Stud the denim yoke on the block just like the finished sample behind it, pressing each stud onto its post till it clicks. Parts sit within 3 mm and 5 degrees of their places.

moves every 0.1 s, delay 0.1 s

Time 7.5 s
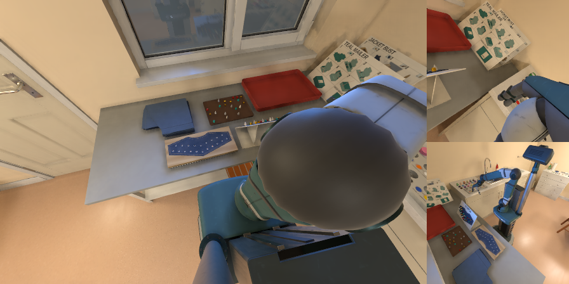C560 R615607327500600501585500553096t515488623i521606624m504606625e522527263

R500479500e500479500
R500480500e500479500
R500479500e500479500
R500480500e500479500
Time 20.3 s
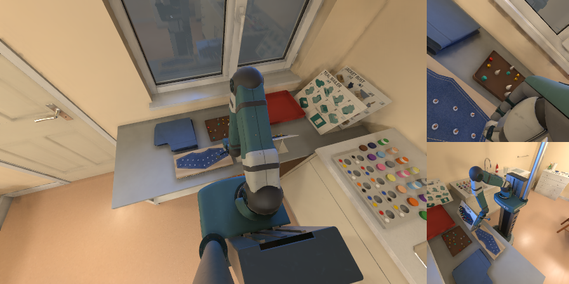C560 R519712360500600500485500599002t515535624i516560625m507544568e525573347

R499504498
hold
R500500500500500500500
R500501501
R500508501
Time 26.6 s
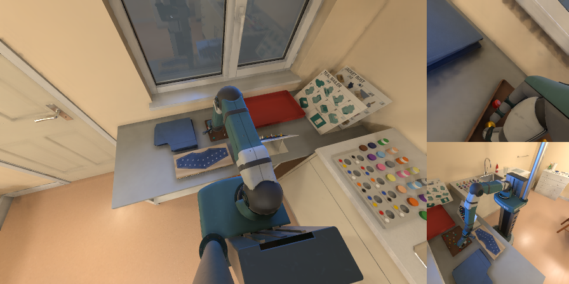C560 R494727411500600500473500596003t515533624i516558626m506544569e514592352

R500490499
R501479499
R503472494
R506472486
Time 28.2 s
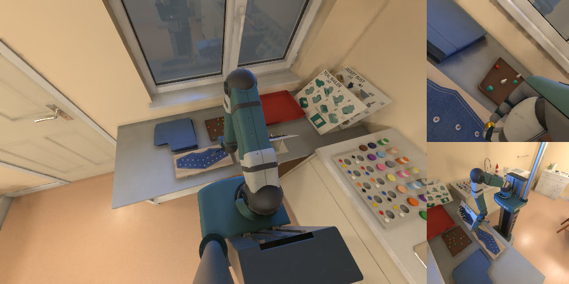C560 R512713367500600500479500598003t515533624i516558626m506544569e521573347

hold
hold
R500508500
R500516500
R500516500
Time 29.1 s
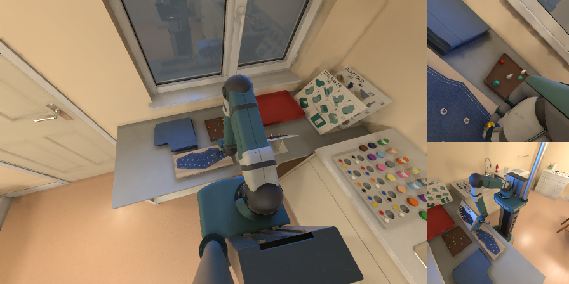C560 R513720367500600500479500598003t515533624i516558626m506544569e520580350

R500501500
hold
hold
Rt501503499i500498499m500500499
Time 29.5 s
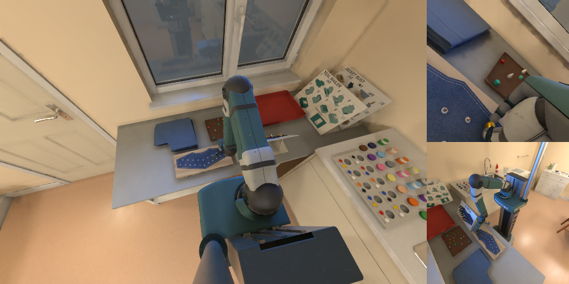C560 R512720367500600500479500598003t515533624i516558626m506544569e520580350

Rt500499500i500499500m500500499
Rt500498500i500502500m500500501
Rt500496500i500504500m500500501
Rt500496500i499505500
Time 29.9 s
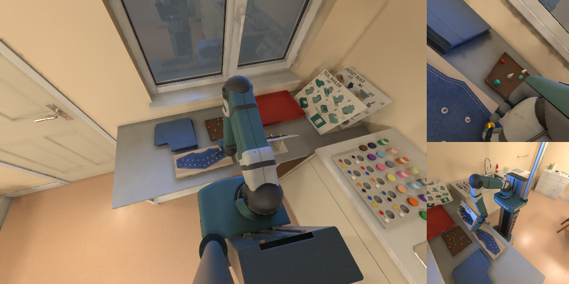C560 R512720367500600500479500598006t515531625i516559626m506544569e520580350

Rt500498500i499505500
Rm500500502
hold
R500494500m500500502
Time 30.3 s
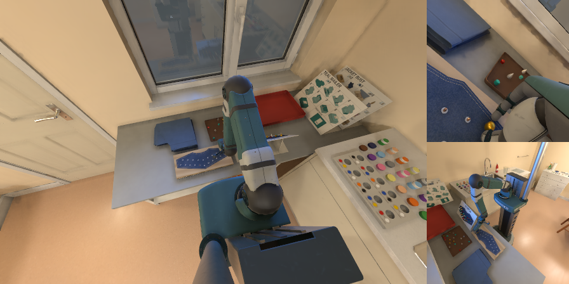C560 R512720367500600500479500598011t515529625i515564626m506544570e520580350

R500484500m500500502
R499478504m500500502
R496479511m500500502
R491485523500499500500
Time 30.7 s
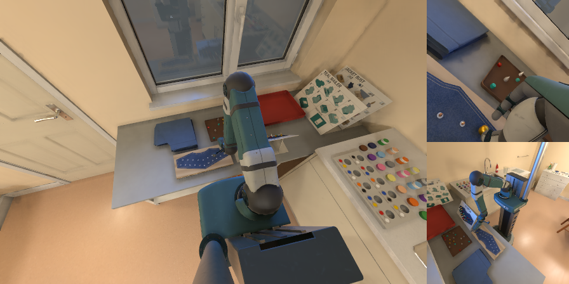C560 R512714368500600500479500598011t515529625i515565626m506544572e520572347

R486493534500498500500m500500501
R483499541500498500500m500499501
R482503543500498500500
R484507540500498500500m500500501
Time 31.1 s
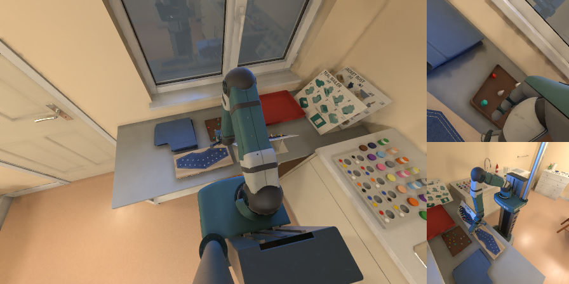C560 R506711382500600500477500597011t515529625i515565626m506544574e519572346

R486512534
R490515524
R494514514
R498509506
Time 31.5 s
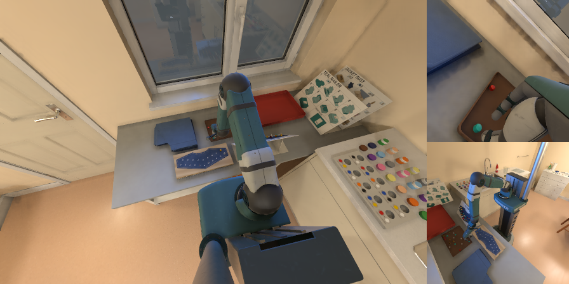C560 R501717395500600500475500597011t515529625i515565626m506544574e517579349

R500504501
hold
hold
hold
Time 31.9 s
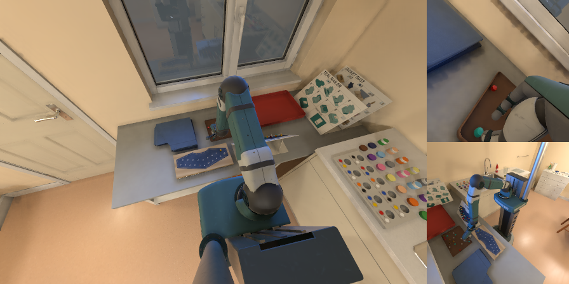C560 R501718396500600500475500597011t515529625i515565626m506544574e517580349

R500507500
R500514499
R500515499
R499511501
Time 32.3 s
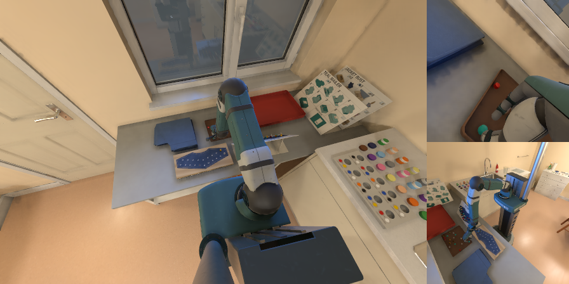C560 R501723395500600500475500597011t515529625i515565626m506544574e516584350

R499506504
R498502507
R498500510
R498500510
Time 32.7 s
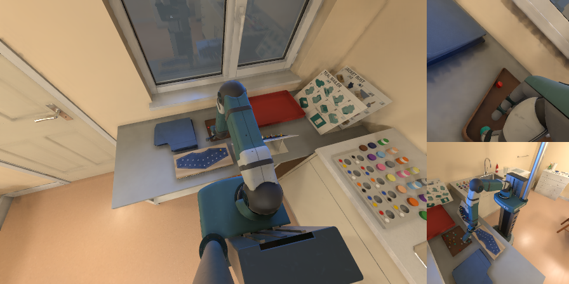C560 R500724398500600500475500597011t515529625i515565626m506544574e516586351

R499500506
hold
R501499496t500501500
R502499492
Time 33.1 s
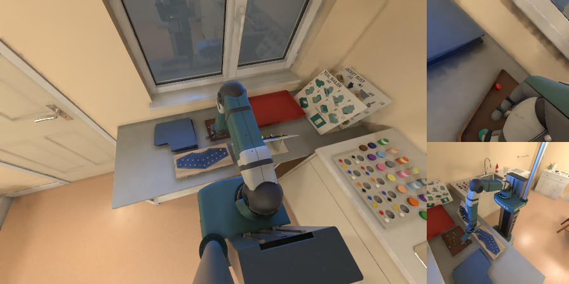C560 R500724399500600500475500597011t515529625i515565626m506544574e516586351

R501499494
hold
R500500500
hold
hold
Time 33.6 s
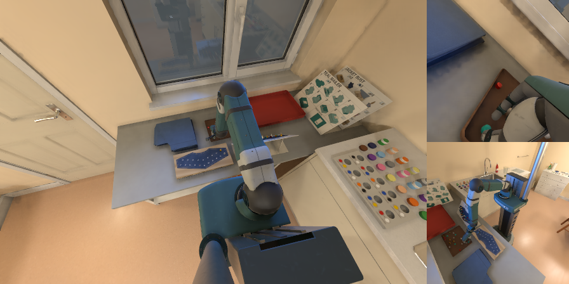C560 R500724398500600500475500597010t515530625i515565626m506544574e516586351

R500502499
R501505498t500501500i500498500
R501507498t500505499i500495499m500500498
R500506499t500501500i500499500m499500500
R500504500
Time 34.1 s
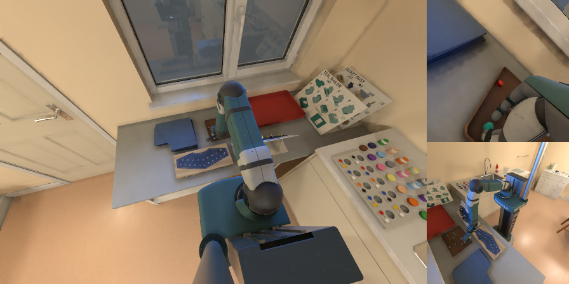C560 R500726397500600500475500597006t515532624i515562625m506544574e516588352

Ri500501500m500500501
hold
Rt499504500i500496500
hold
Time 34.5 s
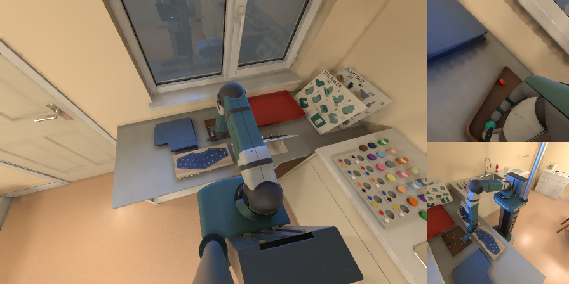C560 R500727397500600500475500597006t516532624i516562625m506544574e516588352

R500501500t499505500
Rt500503500i501495500
Rt501504499i501496499m500500499
Rt501505498i501495498m500500497
Rt501507498i501493498
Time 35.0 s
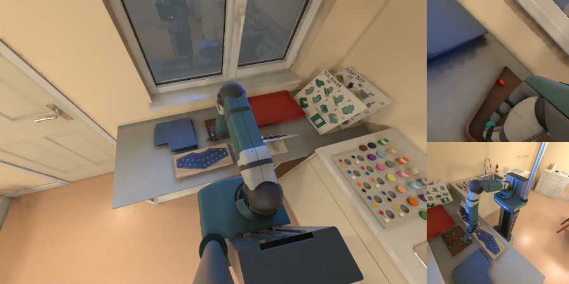C560 R500727397500600500475500597003t515534625i516559626m506544574e516588352

Rm500500497
Rm500500497
hold
Rm500500497
R500500499
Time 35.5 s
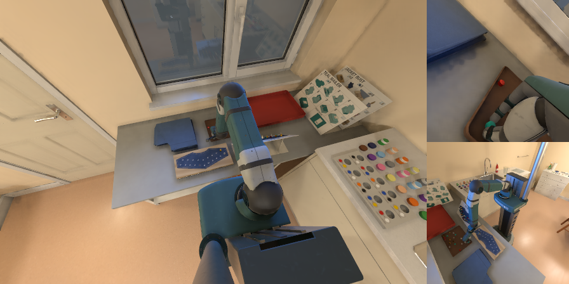C560 R500727397500600500475500597002t515534625i516558626m506544569e516588352

R500490499
R501479499
R503471492
R505470482
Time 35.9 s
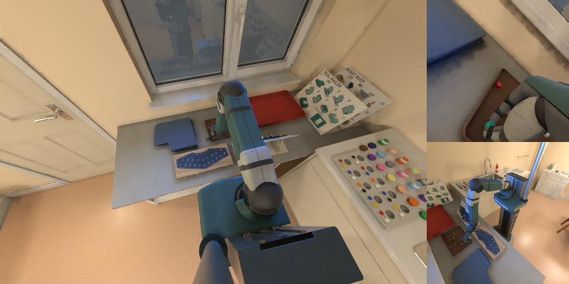C560 R501721397500600500475500597002t515534625i516559626m506544568e517581349

R509475467
R513481454
R515490446
R516497445
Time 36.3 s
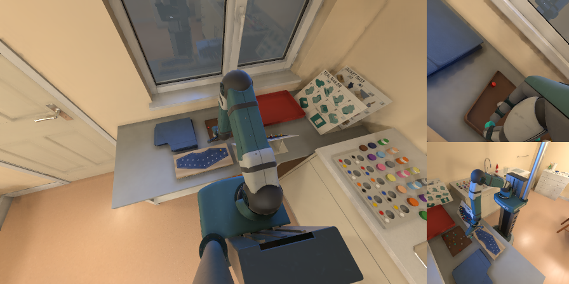C560 R505711381500600501476499597002t515534625i516559626m506544568e518570345

R516501446
R514503450499501500500
R510506463
R506508478
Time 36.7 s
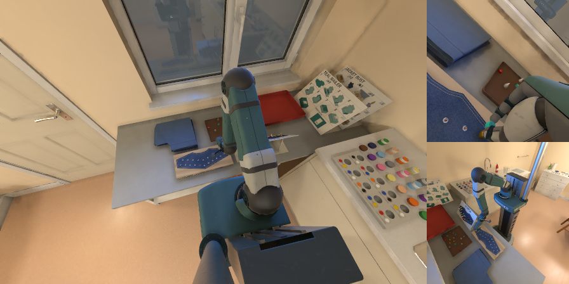C560 R511711360500600500476500597002t515534625i516558626m506544568e518572346

R503507490
R501503497
hold
hold
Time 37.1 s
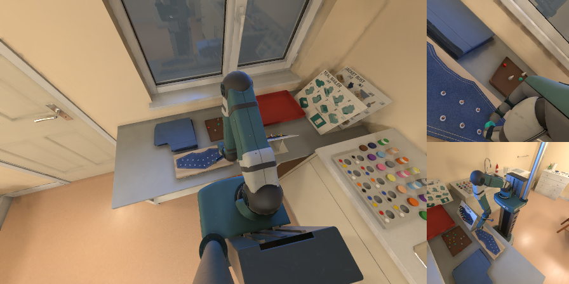C560 R512713356500600500476500597002t515534625i516558626m506544568e518574347

R500508500
R500516500
R500516500
R500511500
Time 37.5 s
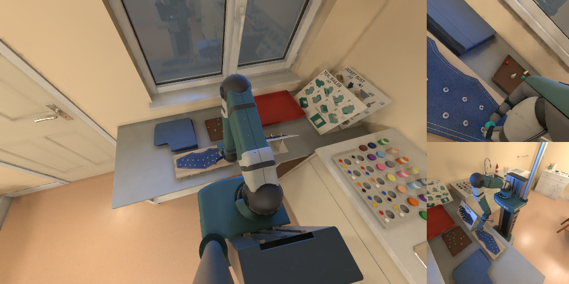C560 R512718356500600500476500597002t515534625i516558626m506544568e518580349

R500507500
R501505500
hold
hold
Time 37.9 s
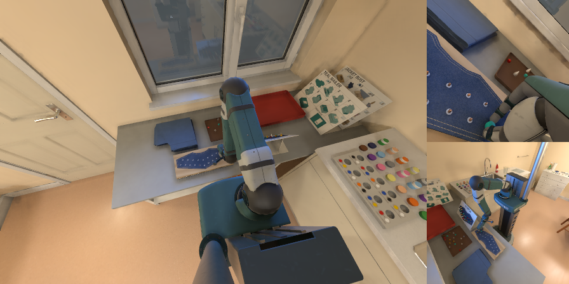C560 R512720356500600500477500597002t515534625i516558626m506544568e518582350

R500500500
hold
Rt501505499i501496499
Rt500502500i500499500
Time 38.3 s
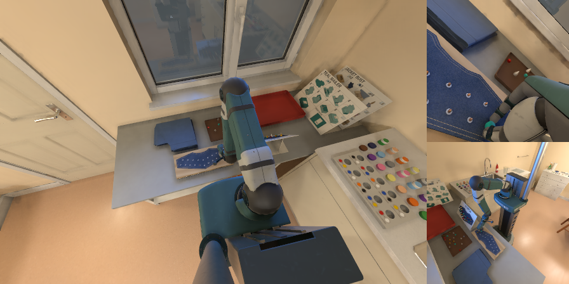C560 R512720356500600500477500597002t515534625i516558626m506544568e517582350

Rt500499500i500501500
Rt500497500i499503500
Rt500495500i499505500
Rt500495499i499506499m500500502
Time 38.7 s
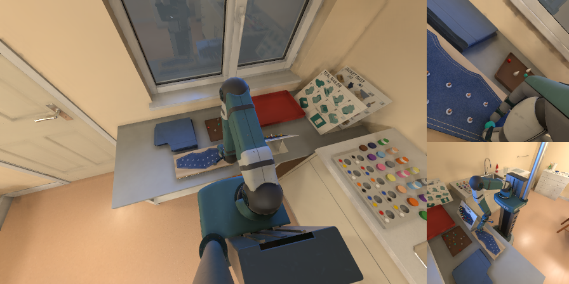C560 R512720356500600500477500597007t515531625i515561626m506544568e517582350

Rt500497499i500504499
Rt500499500i500501500m500500502
R500498500m500500502
R500489500t500501500m500500502
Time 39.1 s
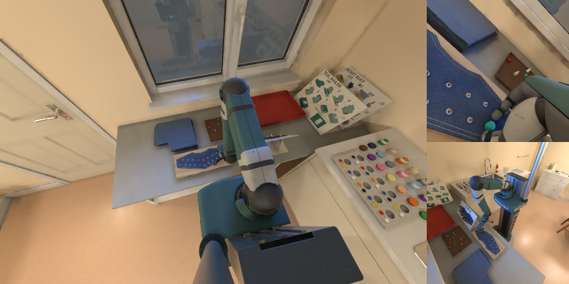C560 R512720356500600500477500597011t515528625i515565626m507544570e518582350

R500480502m500500502
R502478510500501500500m500500502
R505481521500503500500m500500502
R508489535500505500500m500500502
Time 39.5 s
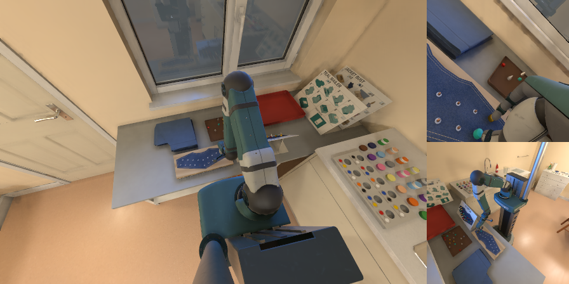C560 R513712360500600500478500598010t515530624i515564626m507544572e520572346

R510496546500506500500
R511499551500505500500
R511499552500505500500
R512500551500505500500
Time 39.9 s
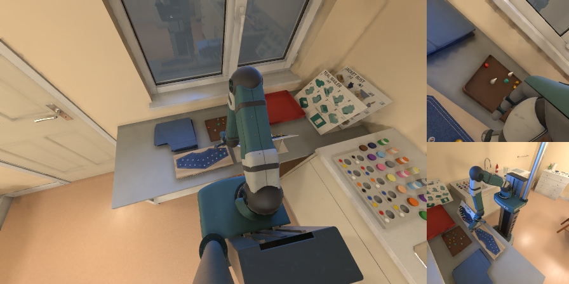C560 R517711381500600500486500599010t515530624i515564626m507544574e526570346

R512503550500504500500
R511509547501503500500
R509514541501503500500
R507516526
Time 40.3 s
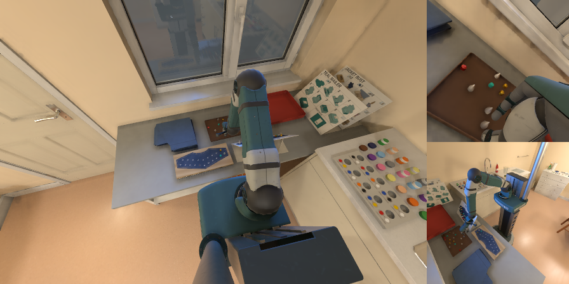C560 R521715400500600500492500600010t515530624i515564626m507544574e529577350

R504514513
R502508504
hold
hold
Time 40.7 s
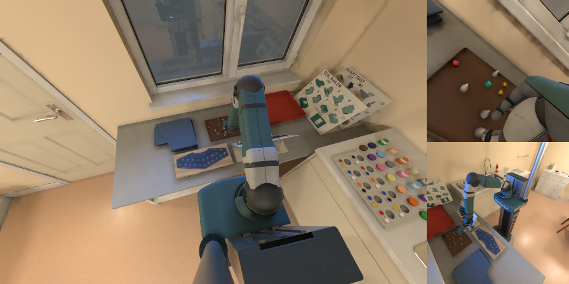C560 R522718404500600500492500600010t515530624i515564626m507544574e530581352

R500500500500500500500
hold
R500501500
R500508499
R500514499
R500516499
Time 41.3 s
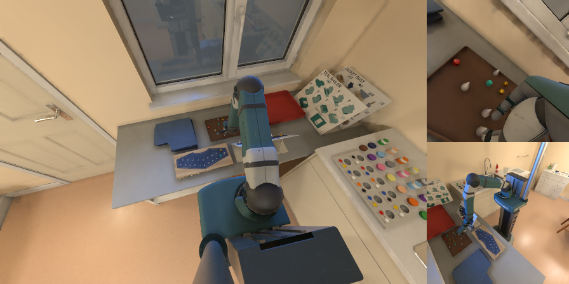C560 R522721404500600500492500600010t515530624i515564626m507544574e530584353

R500514499i500498499
R500511499t500504499i500494498m500500499
R500509500t500499500i500499500m500500501
Rt500503499i500497499m500500499
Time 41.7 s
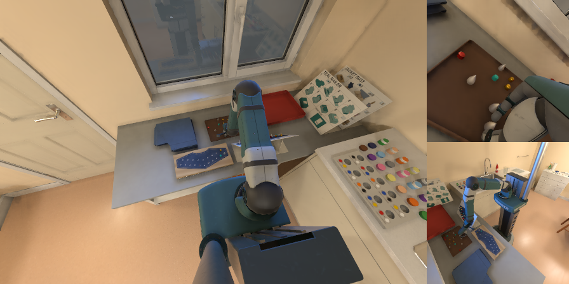C560 R522727403500600500492500600006t515531624i516561625m507544573e530588354

Rm500500497
hold
Rt500502500m500500497
Ri500499500m500500497
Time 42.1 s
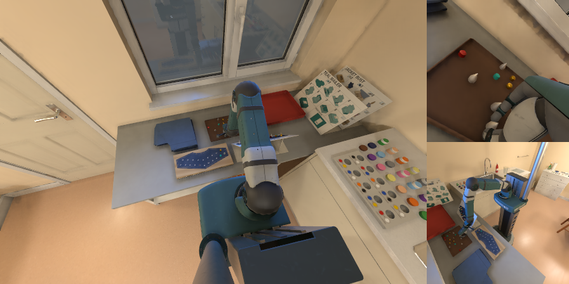C560 R522727403500600500492500600005t515532623i516560624m507544570e530589354

hold
Rm500500498
Ri500499500
Rt500502500
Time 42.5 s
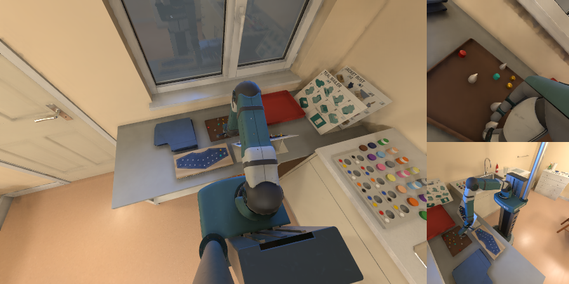C560 R522727403500600500492500600005t515532624i516559624m507544568e530588354

Ri500498500
Ri500499500
R501499500i500498500
R501493500t500503499
R500484500i500497499
R498476495
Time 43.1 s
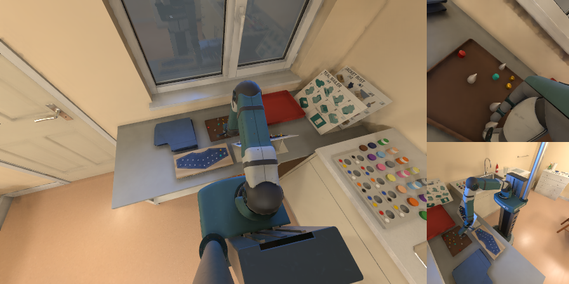C560 R522725403500600500492500600004t515533624i516559625m507544568e530585353

R496471488500499500500
R492473475500497500500
R487478461500496500500t500503500
R483486451500495500500
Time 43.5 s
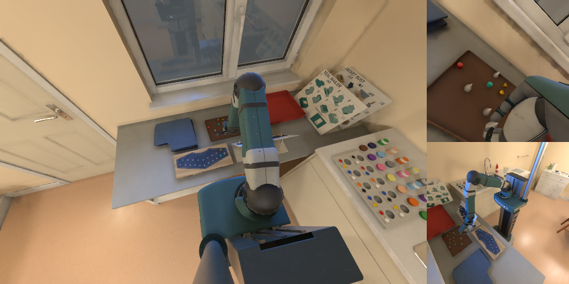C560 R520714396500600500490500599003t515533624i516559625m507544568e528574348

R481493447499494500500
R481499445499493500500
R481501446499492500500
R481501446500492500500
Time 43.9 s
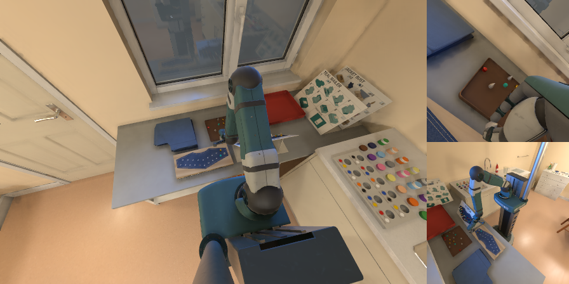C560 R513711373500600500480500598003t515533624i516559625m507544568e521570345

R481501448500491500500
R484504458499492500500
R489508472499495500500
R494508486
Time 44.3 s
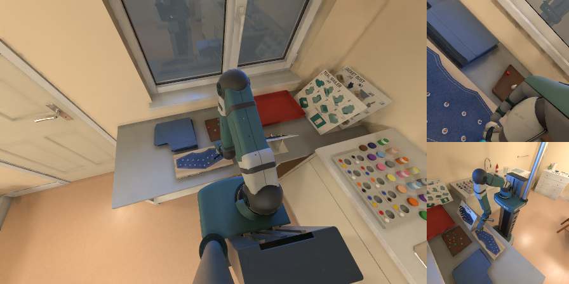C560 R506712354500600500469500595003t515533624i516559625m507544568e513573345

R497504494500499500500
hold
hold
hold
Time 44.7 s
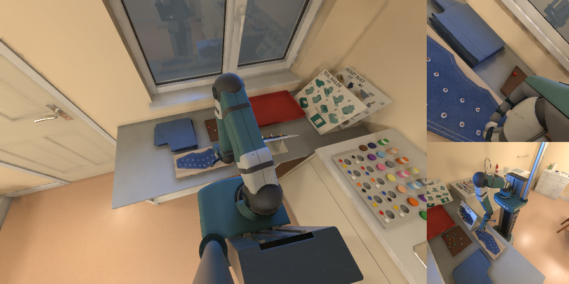C560 R505713352500600500467500595003t515533624i516559625m507544568e511575345

hold
R500509499
R500516499500500500500
R500515500
R500510500
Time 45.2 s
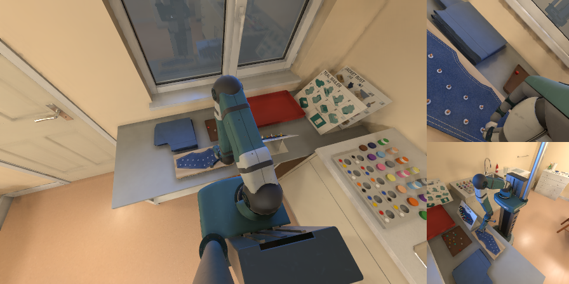C560 R505718352500600500467500595003t515533624i516559625m507544568e511580347

R500507500
R500505500
R500503500
hold
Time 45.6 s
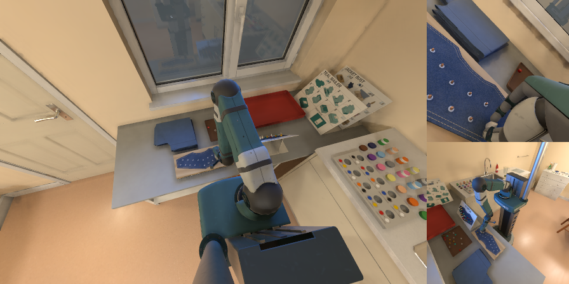C560 R505720352500600500467500595003t515533624i516559625m507544568e510583348

hold
hold
Rt500501500i500499500
Rt500499500i500501500
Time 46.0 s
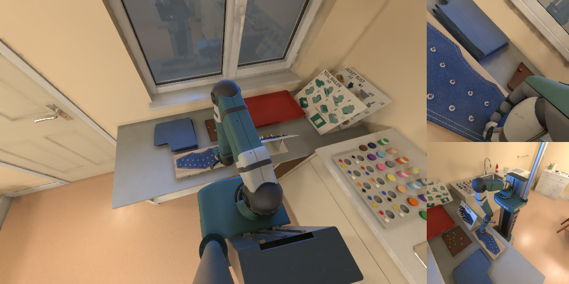C560 R505720352500600500467500595003t515533624i516559625m507544568e510583348

Rt500497500i500503500
hold
hold
R500498500t500498500i499502500m500500502
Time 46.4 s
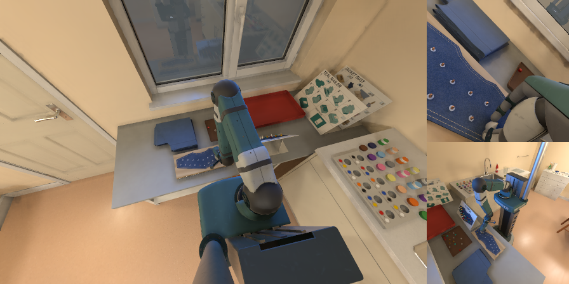C560 R505720352500600500467500595007t515531624i516561625m507544568e510583348

R500489500m500499504
R500480502i499502501
R502478510500502500500m499499503
R504481521500504500500m499500502
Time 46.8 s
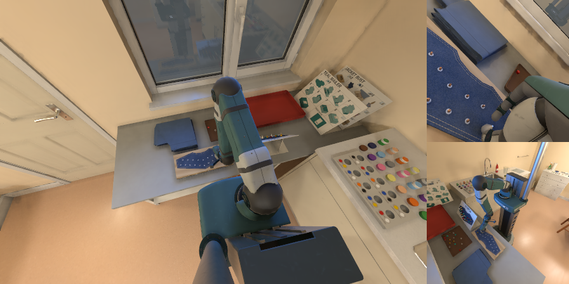C560 R505715352500600500468500595009t515529624i515564625m507543571e512575346

R507489535500505500500m500500502
R509495546500506500500m500501502
R510499551500507500500
R511499552500506500500
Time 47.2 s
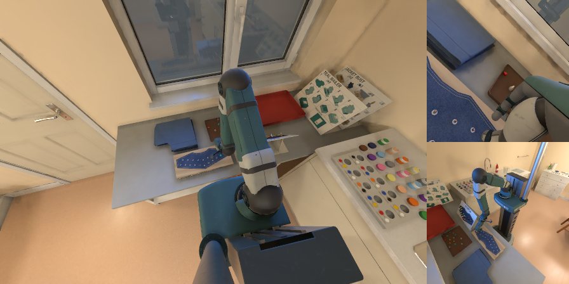C560 R508711368500600500475500597010t515529624i515564626m506543573e519570345

R511500551500505500500
R511500551500505500500
R511500551500505500500
R511499551501504500500
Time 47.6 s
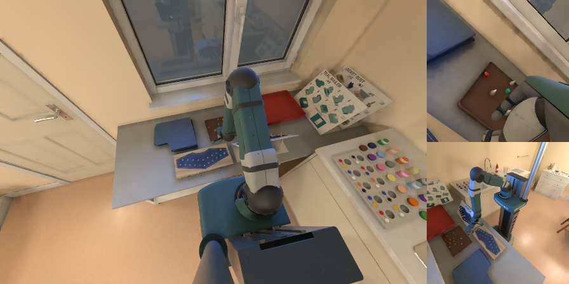C560 R512711389500600499483501599010t515529624i515564626m506543574e524572347

R511499551501504500500
R511499551501503500500
R511501551500503500500
R511503550500503500500
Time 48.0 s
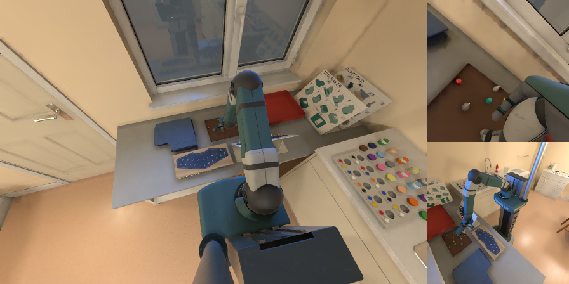C560 R516711411500600500489500599010t515529624i515564626m506543574e528578350

R510509546501502500500
R509514539501502500500
R506516525
R503514512
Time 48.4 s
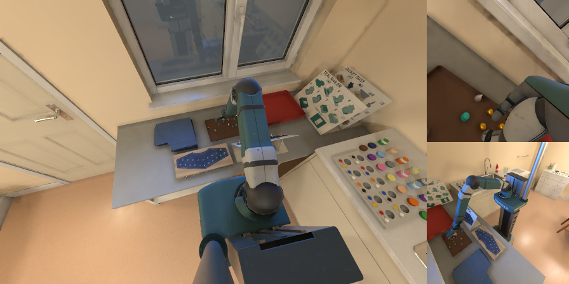C560 R520715429500600499492501600010t515529624i515564626m506543574e530589354

R501508504
R501503501
hold
hold
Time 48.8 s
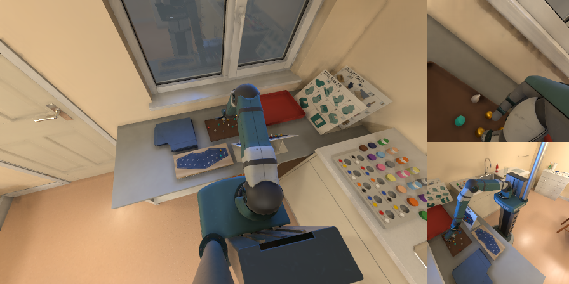C560 R520719431500600500492500600010t515529624i515564626m506543574e530592355

R500507499
R500515499
R500517500
R500514500t500501500i500498500
